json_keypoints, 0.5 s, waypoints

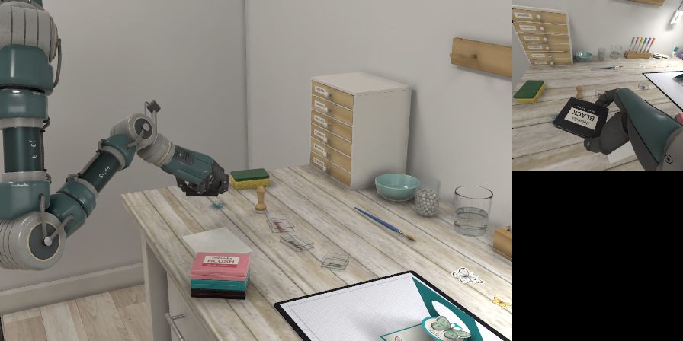R 405 -56 99, 30 43 -86, 86 -51 5, 67, tips 15 8 124, 24 90 125, 7 90 125, -10 43 56, -22 42 51. Camera -19 -1317 605, 38 86 -33, 91 -41 -1
{"arm": {"points": [369.4, -107.2, 202.1, 367.7, -34.2, 97.4, 442.3, -78.1, 101.5], "thumb": [14.8, 8.4, 124.3], "index": [23.6, 90.1, 125.0], "middle": [6.8, 90.1, 125.1], "ring": [-9.9, 43.4, 55.7], "little": [-21.7, 41.6, 50.8]}}

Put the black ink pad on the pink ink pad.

{"arm": {"points": [350.6, -143.6, 221.8, 395.2, -88.0, 118.8, 426.0, -152.9, 122.1], "thumb": [16.2, 30.2, 122.2], "index": [22.8, 78.4, 125.0], "middle": [5.7, 81.3, 123.8], "ring": [-10.0, 43.7, 55.5], "little": [-21.0, 40.7, 51.5]}}
